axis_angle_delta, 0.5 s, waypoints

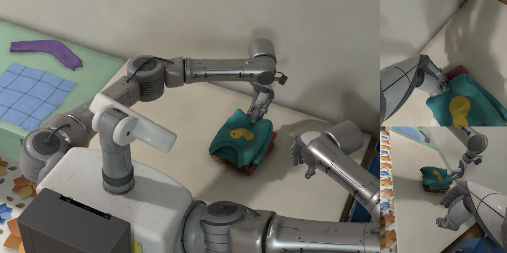R 489 -307 963, 0 0 -100, 70 71 0, 37, tips 14 24 134, 25 77 135, 6 78 135, -11 78 132. L 684 -99 884, -56 8 -83, -82 12 56, 0, tips 17 -42 135, 26 -55 136, 10 -58 137, -11 -51 131. Base. Camera -694 -507 2219, 66 30 -69, 43 -90 2

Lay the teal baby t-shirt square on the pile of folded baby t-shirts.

right position: 0.0 0.0 0.0; rotation: -0.99 -0.12 0.08 0.1; gripper: 3.7; thumb: 0.0 0.0 0.0; index: 0.0 0.0 0.0; middle: 0.0 0.0 0.0; ring: 0.0 0.0 0.0
left position: 0.3 -0.1 -0.4; rotation: -0.07 0.99 -0.08 0.9; thumb: 0.5 -3.8 -2.0; index: -0.7 2.3 -1.1; middle: -0.4 1.5 -0.7; ring: 0.0 -0.1 0.0
base: 0.0 0.0 0.0
